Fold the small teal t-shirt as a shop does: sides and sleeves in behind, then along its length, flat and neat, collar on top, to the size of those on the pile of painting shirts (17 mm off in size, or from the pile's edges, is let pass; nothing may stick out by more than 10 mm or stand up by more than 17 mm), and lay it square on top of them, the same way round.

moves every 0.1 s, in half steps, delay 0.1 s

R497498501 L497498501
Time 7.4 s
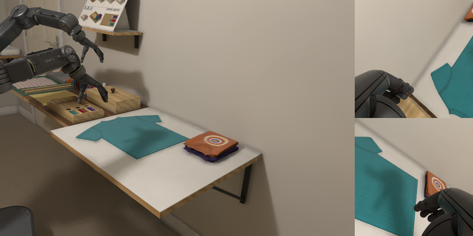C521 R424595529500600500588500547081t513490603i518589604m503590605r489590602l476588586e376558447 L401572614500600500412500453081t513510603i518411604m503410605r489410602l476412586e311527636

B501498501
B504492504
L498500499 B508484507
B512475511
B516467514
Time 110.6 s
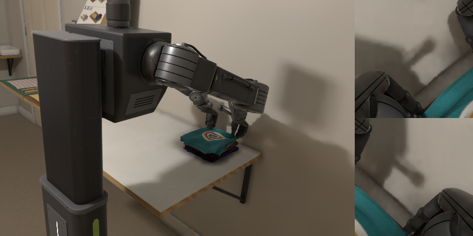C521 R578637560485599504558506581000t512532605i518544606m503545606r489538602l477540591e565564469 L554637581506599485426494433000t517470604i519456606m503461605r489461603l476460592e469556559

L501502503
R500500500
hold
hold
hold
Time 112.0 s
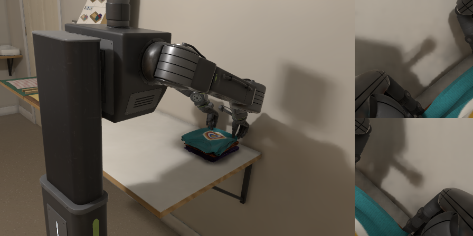C521 R579638561485599504558505581000t512532605i518544606m503545606r489538602l477540591e563565470 L555638582506599486426495433000t517470604i519456606m503461605r489461603l476460592e470558558

R502504505506500496500 L503502503506500496500
R501504503507500494500 L501502503507500494500
R501504503507500494500e496500505
L499502502504500495500
hold
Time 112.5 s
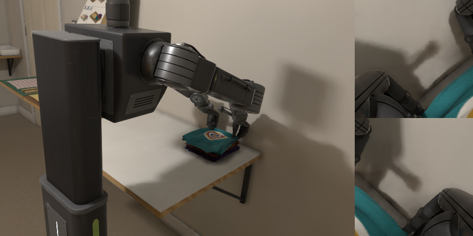C521 R580638562488599507558501581000t512532605i518544606m502545606r489538602l477540591e563565471 L556638583509599489426499433000t517470604i519456606m503461605r489461603l476460592e470558557

hold
hold
hold
hold
hold
Rt506537477i497478488m502488493r500501500l500502501 Lt501464479i496524487m501509494r500499500l500498500
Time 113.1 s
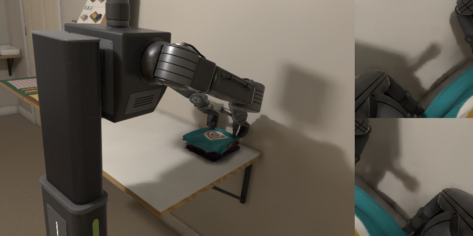C521 R580638562489599508558500581000t512532605i518544606m502545606r489538602l477540591e563565471 L556638583510599489426500433000t517470604i519456606m503461605r489461603l476460592e470558557

Rt503520490i498491495m501497496r500508501l498507501 Lt498479491i498511495m500499498r500493500l498492501
Rt501498499i499506499m501509499r500514501l499514501 Lt496501499i499493500m500490499r499485500l499485500
Rt501489500i500514500m502511499r500514501l500515500 Lt495509500i499487500m500486500r500484500l500485500
Rt500487501i500511499m502510500r501508499 Lt495511500i500486499m500486499
Rt500487501i500507499r500506499l501506499 L497498497t496510501i500491498m500490500l501494499
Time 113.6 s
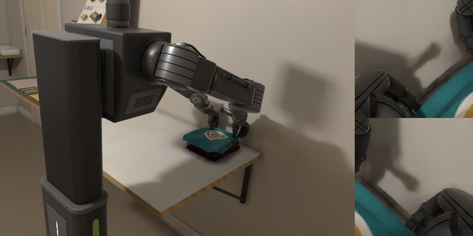C521 R580638563489599508558500581014t513528604i518555606m503554605r489552603l476555592e563565471 L557638583510599489426500433013t514473604i517446606m503449605r489446602l476445592e470559557

Rt500490500i500501499m500501500 Lt497508501i500498499m500496500r500498500
Ri500499500r500503500 Li500502500m500500501
Lm500501500
Rt499497501 Lm500501500
Rt499498501 Lt500502500
Rt499500501 Lt500501500
hold
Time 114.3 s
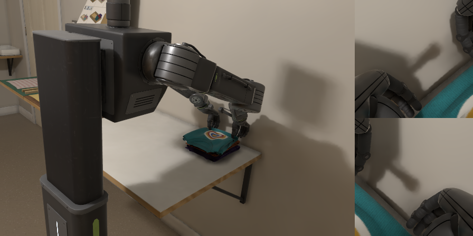C521 R580638563489599508558500581026t513519604i517557605m503557605r490557602l476558591e563565471 L557638583510599490426500433025t512481604i518443605m503443605r489443602l476441591e470558557

R497496497t499501500 L497498497t501500500
Rt499501500 L497496497
R497492497 L497492497t501499500
R499490497t499501500 L497490497
R499488497t499501500 L497488497
R499488497t499501500 L497488497t500499500
R496488499t500501500 L497488497
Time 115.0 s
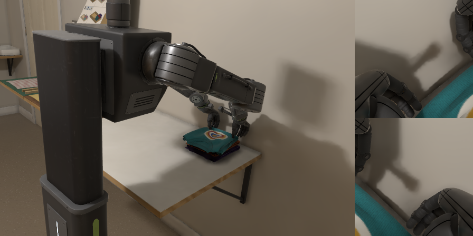C521 R580637562489599508558500581024t512521604i517557605m503557605r490557602l476558591e564564470 L557637583510599490426500433024t512479604i518443605m503443605r489443602l476441591e470558558

R496490499 L498488499
R496492499
R497494497
L497496497
hold
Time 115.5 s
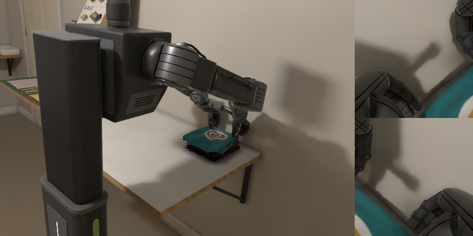C521 R580636563489599508558500581023t512522604i517557605m503557605r490557602l476558591e564564470 L557636583510599490426500433023t512479604i518443605m503443605r489443602l476441591e470557558

hold
R499498497
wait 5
R498498495 L495498496
hold
hold
